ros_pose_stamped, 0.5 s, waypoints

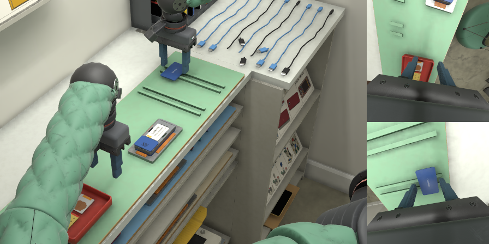R 784 -69 39, 0 0 -100, 98 19 0, 58. L 591 350 90, 0 0 -100, -98 -21 0, 50. Camera -62 828 901, 51 -56 -66, -74 -67 0
right_pose: {position: {x: 0.7839, y: -0.0689, z: 0.0388}, orientation: {x: 0.635, y: 0.773, z: 0.000, w: 0.002}}
right_gripper: {position: 0.0579}
left_pose: {position: {x: 0.5911, y: 0.3504, z: 0.0903}, orientation: {x: 0.777, y: -0.630, z: -0.002, w: 0.000}}
left_gripper: {position: 0.0498}

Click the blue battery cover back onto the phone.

right_pose: {position: {x: 0.7846, y: -0.0682, z: 0.0280}, orientation: {x: 0.634, y: 0.773, z: 0.000, w: 0.002}}
right_gripper: {position: 0.0389}
left_pose: {position: {x: 0.5912, y: 0.3504, z: 0.0901}, orientation: {x: 0.777, y: -0.630, z: -0.002, w: 0.000}}
